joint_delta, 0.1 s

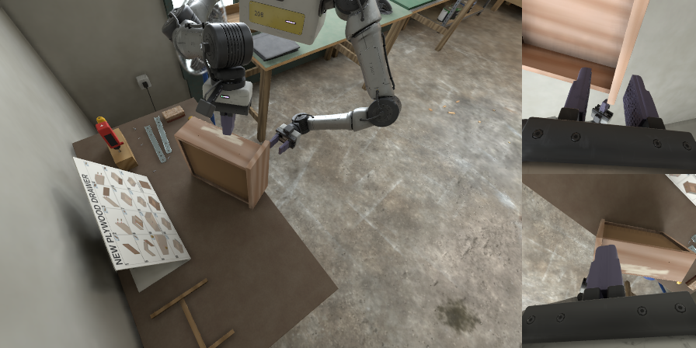R joints 82 -8 -56 57 52 -103 -141, 638 92 1281, 25 6 -97, 25 -97 0, 0. L joints 35 44 -108 110 -73 -75 116, 374 149 937, 95 -31 0, 31 95 6, 40. Torso joints 501. Base. Camera 977 295 1700, -51 -17 -85, -39 92 5

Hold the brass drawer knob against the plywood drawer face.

R500500500500500499500500 L500500500501500500500500 B500500435
